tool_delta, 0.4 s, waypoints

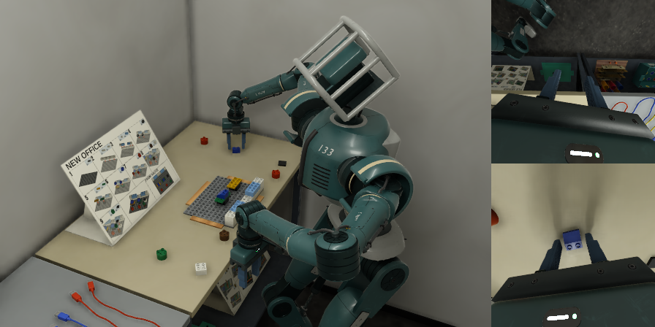R -29 1077 1886, 1 100 1, 100 -1 6, 46. L 19 996 1039, 0 100 0, -59 0 -81, 46. Base. Camera 1103, 0 52 85, 100 -1 0

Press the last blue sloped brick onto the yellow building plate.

R500500504500501500500 L500500500 B500500500
